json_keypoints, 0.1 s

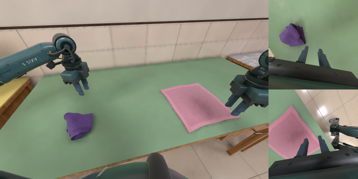R 441 -315 954, -1 -1 -100, -100 -1 1, 34. L 437 319 953, 0 -1 -100, 100 0 0, 34. Base. Camera 113 16 1274, 75 14 -65, 18 -98 0
{"right": {"points": [441.2, -313.9, 1074.3, 467.6, -314.6, 954.2, 413.4, -315.3, 954.5]}, "left": {"points": [437.4, 320.1, 1072.7, 464.2, 319.1, 952.7, 410.6, 319.3, 952.7]}, "base": [0.0, 0.0, 0.000]}

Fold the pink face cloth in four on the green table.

{"right": {"points": [441.5, -314.5, 1074.0, 467.9, -315.0, 953.8, 413.7, -315.7, 954.1]}, "left": {"points": [437.5, 319.5, 1072.8, 464.3, 318.7, 952.8, 410.7, 318.8, 952.8]}, "base": [3.3, -29.0, 0.024]}
